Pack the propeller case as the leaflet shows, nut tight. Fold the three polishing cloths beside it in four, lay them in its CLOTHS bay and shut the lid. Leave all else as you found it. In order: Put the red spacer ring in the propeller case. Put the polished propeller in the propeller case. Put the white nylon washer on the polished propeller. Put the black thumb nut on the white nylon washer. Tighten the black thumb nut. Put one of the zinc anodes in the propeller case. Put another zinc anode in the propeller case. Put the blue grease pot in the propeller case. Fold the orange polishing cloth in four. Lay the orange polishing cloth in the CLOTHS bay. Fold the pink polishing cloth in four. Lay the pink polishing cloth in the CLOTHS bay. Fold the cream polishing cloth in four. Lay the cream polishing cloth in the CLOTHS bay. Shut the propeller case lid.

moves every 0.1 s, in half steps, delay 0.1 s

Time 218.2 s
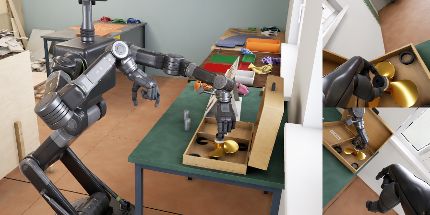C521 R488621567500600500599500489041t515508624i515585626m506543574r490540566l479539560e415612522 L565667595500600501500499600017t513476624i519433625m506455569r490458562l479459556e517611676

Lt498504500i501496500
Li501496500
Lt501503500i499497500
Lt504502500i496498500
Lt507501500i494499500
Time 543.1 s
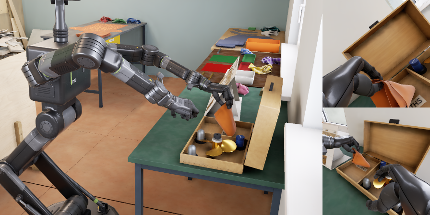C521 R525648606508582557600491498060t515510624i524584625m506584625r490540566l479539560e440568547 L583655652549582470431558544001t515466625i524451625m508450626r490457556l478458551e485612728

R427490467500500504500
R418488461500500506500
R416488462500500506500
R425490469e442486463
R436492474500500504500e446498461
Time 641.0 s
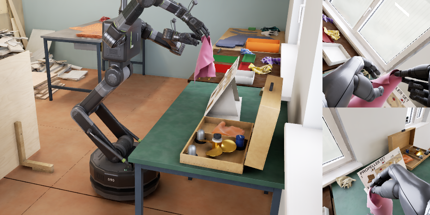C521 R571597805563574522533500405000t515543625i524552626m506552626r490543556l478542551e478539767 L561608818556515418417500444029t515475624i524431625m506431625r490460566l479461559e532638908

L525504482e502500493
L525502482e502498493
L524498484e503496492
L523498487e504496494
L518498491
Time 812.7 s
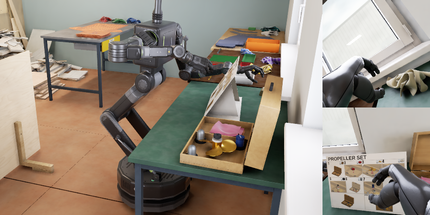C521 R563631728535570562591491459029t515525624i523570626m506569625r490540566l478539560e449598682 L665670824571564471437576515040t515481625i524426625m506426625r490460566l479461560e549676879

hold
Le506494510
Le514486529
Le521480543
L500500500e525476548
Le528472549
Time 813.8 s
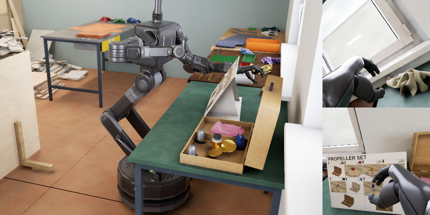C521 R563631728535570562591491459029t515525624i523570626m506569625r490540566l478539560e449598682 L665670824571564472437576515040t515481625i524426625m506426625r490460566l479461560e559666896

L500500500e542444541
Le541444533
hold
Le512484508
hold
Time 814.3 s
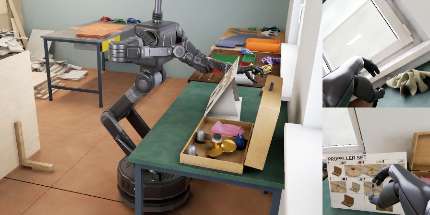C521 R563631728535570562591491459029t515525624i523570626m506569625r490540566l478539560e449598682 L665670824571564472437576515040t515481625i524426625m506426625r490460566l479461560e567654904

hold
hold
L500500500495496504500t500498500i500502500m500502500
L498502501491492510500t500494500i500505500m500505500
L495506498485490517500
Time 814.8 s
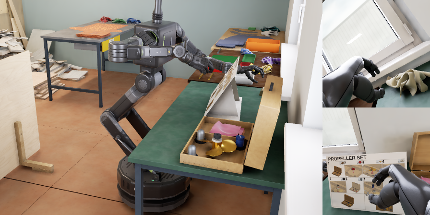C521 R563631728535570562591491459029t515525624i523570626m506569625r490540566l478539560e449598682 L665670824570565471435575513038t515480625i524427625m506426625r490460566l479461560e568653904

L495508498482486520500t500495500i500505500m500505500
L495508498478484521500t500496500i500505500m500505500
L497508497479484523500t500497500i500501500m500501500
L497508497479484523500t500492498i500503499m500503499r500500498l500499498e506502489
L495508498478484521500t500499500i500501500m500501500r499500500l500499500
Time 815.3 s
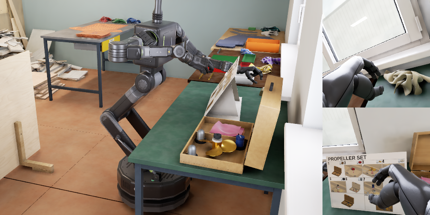C521 R563631728535570562591491459029t515525624i523570626m506569625r490540566l478539560e449598682 L663672823563571469424565495024t516473625i524434625m506433625r490460566l479461560e568655902

L495510498478484521500t500496499i500503500m500503500r500500499l500500499
L495512498479484519500t499503501i500500501m500501501r500500501l500500501
L497510497479482517500
L495512498477480513500l500500501
L496512495477478511500t500501500
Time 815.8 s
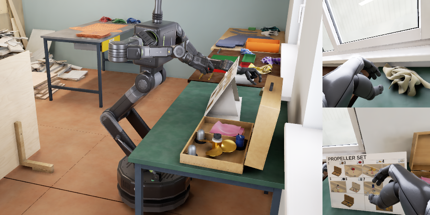C521 R563631728535570562591491459029t515525624i523570626m506569625r490540566l478539560e449598682 L662675822554575462416546470021t515471624i524435626m506435626r490460566l479461559e568658897

L496514495476478510500
L497514497475478508500
L495516498475476508500e488524468
L496514495477476507500
L495512493477476507500
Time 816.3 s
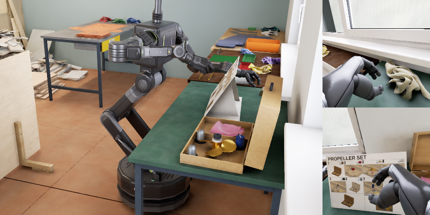C521 R563631728535570562591491459029t515525624i523570626m506569625r490540566l478539560e449598682 L661679821556571458421532448022t515472624i524434626m506435626r490460566l478461560e565665890

L496512495477478507500
L497512497479480506500
L497510499485486506500
L497506499489490504500
L498502501494494502500
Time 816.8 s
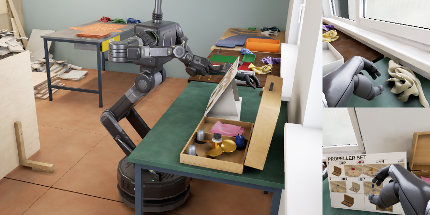C521 R563631728535570562591491459029t515525624i523570626m506569625r490540566l478539560e449598682 L660682820560567455430516430022t515472624i524434626m506435626r490460566l478461560e562669882

L500502500
hold
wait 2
Lt500499500i500501500m500501500
L504500500
L508504499
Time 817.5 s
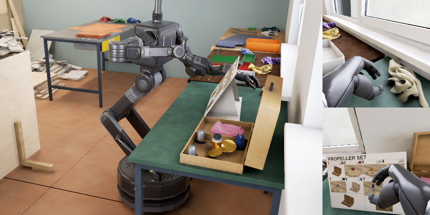C521 R563631728535570562591491459029t515525624i523570626m506569625r490540566l478539560e449598682 L660682819560566455432514428021t515472624i524435626m506435626r490460566l478461560e561670880

L510506498
L508508499
L508508499
L509508496
L509506496
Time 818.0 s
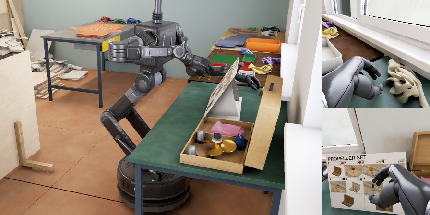C521 R563631728535570562591491459029t515525624i523570626m506569625r490540566l478539560e449598682 L662684819560566455432514429020t515471624i524435626m506436626r490460566l478461560e562670879

L510504498
L510504498
L512504497
L511504496
L510502494
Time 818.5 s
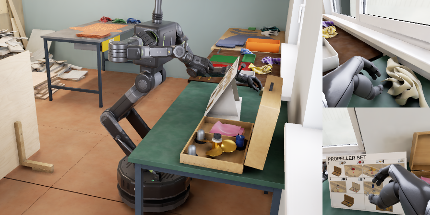C521 R563631728535570562591491459029t515525624i523570626m506569625r490540566l478539560e449598682 L664686817560566455432514429020t515471624i524435626m506436626r490460566l478461560e563670877

L508500493e511494496
L510498494
L511500496
L510500494
L509500494
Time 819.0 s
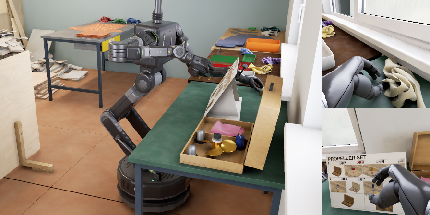C521 R563631728535570562591491459029t515525624i523570626m506569625r490540566l478539560e449598682 L667686816560566455432514429020t515471624i524435626m506436626r490460566l478461560e566669875

L510500494
L509500494
L507498495
hold
hold
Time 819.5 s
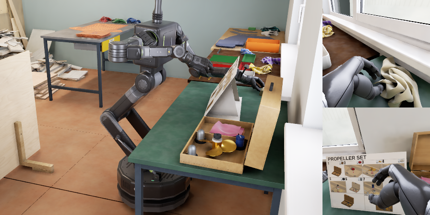C521 R563631728535570562591491459029t515525624i523570626m506569625r490540566l478539560e449598682 L669686814560566456432514429020t515471624i524435626m506436626r490460566l478461560e567668873

L501500502
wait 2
L502498499i500502500m500501500
L503498497498500501500t500496499i500504499m500503499r500500499l500500499
Lt500498500i500502500m500502500r499500500l501500500
Lt500497499i500502499m500502499r500500499
Lt500494499i500503499m500503499r500500498l500500499
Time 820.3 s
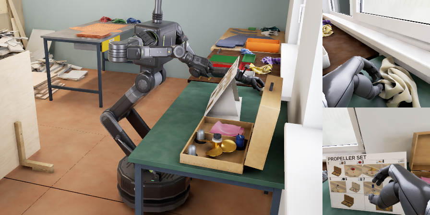C521 R563631728535570562591491459029t515525624i523570626m506569625r490540566l478539560e449598682 L669686813560566455431514428015t515469624i524438625m506438625r490460566l479461559e567668872

Lt500500501i500499500m500499500r500500501l500500501
Lr500500501l500500501
Lt500499501i500503501m500504501l500500501
Lt500495500m500504500
Lt500494500i500506500m500505500
Lt500494500i500506500m500506500
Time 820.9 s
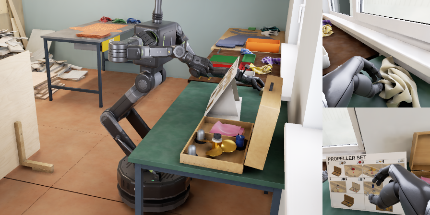C521 R563631728535570562591491459029t515525624i523570626m506569625r490540566l478539560e449598682 L669686813560566455432514428009t515466625i524441626m506441626r490460566l478461560e567668872

Lt500495500i500506500
Lt500495500i500506500m500505500
Lt500494500i500507499m500506500
Lt500494499i500507498m500506499
Lt500493499m500506499
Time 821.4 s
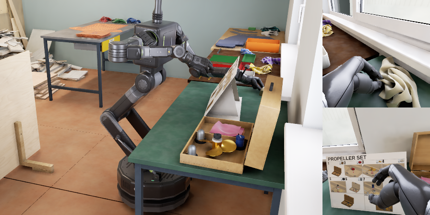C521 R563631728535570562591491459029t515525624i523570626m506569625r490540566l478539560e449598682 L669686813560566455432514428000t515460625i524447626m507447626r490460566l478461560e567668872

Lt501490496i498506498m499505497r500500499l501500499
Lt501482494i496509497m499508495r500500497l501500497
Lt502477491i495511495m498511493
Lr500500497
Lm499510495r500500497l501500497
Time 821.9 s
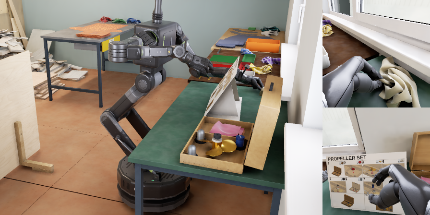C521 R563631728535570562591491459029t515525624i523570626m506569625r490540566l478539560e449598682 L669686813560566455432514428000t514460626i524450626m507449626r490460564l479461558e567668872

hold
Lr500500497
Lr500500497l500500498
Ll500500498
Lr500499497l500500498
L501496502l500499498
L498488507503504501500
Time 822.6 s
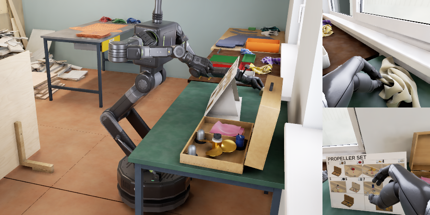C521 R563631728535570562591491459029t515525624i523570626m506569625r490540566l478539560e449598682 L669686813560566455432514428000t515458625i524450626m508451626r490460558l479461553e567668872

L495474515503510501500r499499499
L491460525503516503500l500499499
L488450530504520505500r500499499
L487444533506522504500r500498499l500499499
L486446529506524504500e514464568
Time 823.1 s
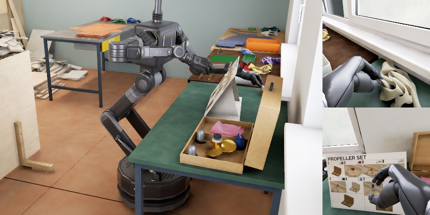C521 R563631728535570562591491459029t515525624i523570626m506569625r490540566l478539560e449598682 L668679817554568451425514436000t515458625i524450626m508450626r490459557l478459551e568666880

L485444527504524505500e515460565
L485442523504522505500e516460558
L484440519506520504500e515460550
L484440515506520504500
L486438514506520504500
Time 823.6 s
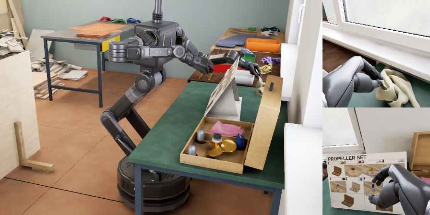C521 R563631728535570562591491459029t515525624i523570626m506569625r490540566l478539560e449598682 L663666823542573446414514452000t515458625i524450626m508450626r490457556l478458551e572657895

L484440515507520506500
L484440513507520506500
L484438513505520507500
L485438512504520505500
L485438512506520504500
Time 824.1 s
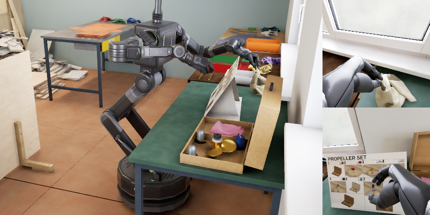C521 R563631728535570562591491459029t515525624i523570626m506569625r490540566l478539560e449598682 L659651826529577444406512468000t515458625i524450626m508450626r490457556l478458551e576646903

L483440511506520504500
L483440511506520504500
L485438510504520505500
L486438508504520505500
L485438506504520505500
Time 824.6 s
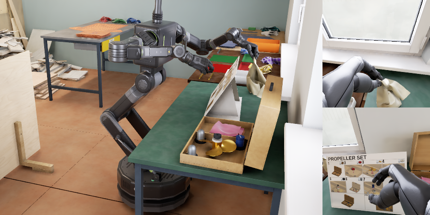C521 R563631728535570562591491459029t515525624i523570626m506569625r490540566l478539560e449598682 L654636829517581443402510485000t515458625i524450626m508450626r490457556l478458551e579636908

L484440504506520504500
L486438503505518502500
L486438501503518503500
L486438501503520503500
L486438501503520503500
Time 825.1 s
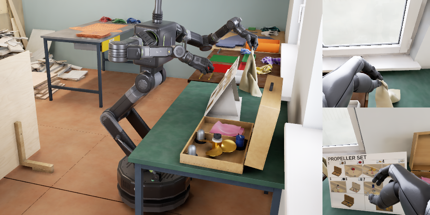C521 R563631728535570562591491459029t515525624i523570626m506569625r490540566l478539560e449598682 L650621830505583445400507502000t514458625i524450626m508450626r490457556l478458551e583628908

L486438501503518503500
L486438501503518503500
L485438500503518503500
L485438500503520503500
L485438500503520503500
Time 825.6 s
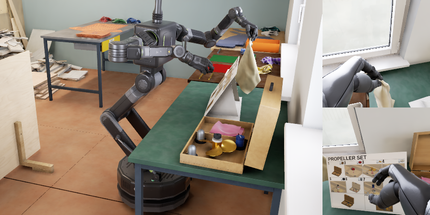C521 R563631728535570562591491459029t515525624i523570626m506569625r490540566l478539560e449598682 L646606830494585448402504518000t514458625i524450626m508450626r490457556l478458551e589621904

L487440501503518503500
L487442501503516503500
L487448501503516503500
L489458500503512503500
L492470501503508501500
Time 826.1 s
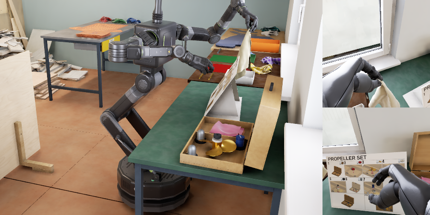C521 R563631728535570562591491459029t515525624i523570626m506569625r490540566l478539560e449598682 L642591830484586452406501533000t514458625i524450626m508450626r490457556l478458551e594612898

hold
L498494501500502500500
hold
hold
hold
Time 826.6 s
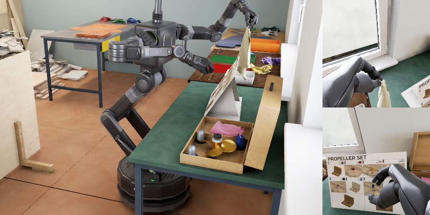C521 R563631728535570562591491459029t515525624i523570626m506569625r490540566l478539560e449598682 L641588830481587453407500537000t514458625i524450626m508450626r490457556l478458551e596609896

hold
hold
hold
B499499500
B492496502
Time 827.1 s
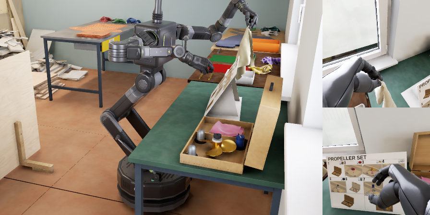C521 R563631728535570562591491459029t515525624i523570626m506569625r490540566l478539560e449598682 L641588830481587453407500537000t514458625i524450626m508450626r490457556l478458551e596609896

B481491505
B469485509
B459480511
B451476513
B445472515
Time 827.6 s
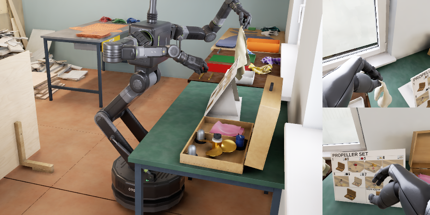C521 R552631730533570563592491461029t515525624i523570626m506569625r490540566l478539560e439599681 L629588833482586453406500535000t514458625i524450626m508450626r490457556l478458551e581609898

B441470516
B441470516
B443472515
L500498500 B448474515
B454477513
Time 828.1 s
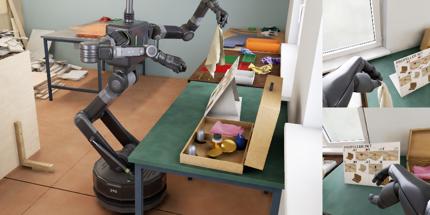C521 R523631731530570565594491466029t515525624i523570626m506569625r490540566l478539560e414598676 L593587838485587452404500529000t514458625i524450626m508450626r490457556l478458551e543609900

B464482510
B474488506
B487494503
B496496501
B500494501
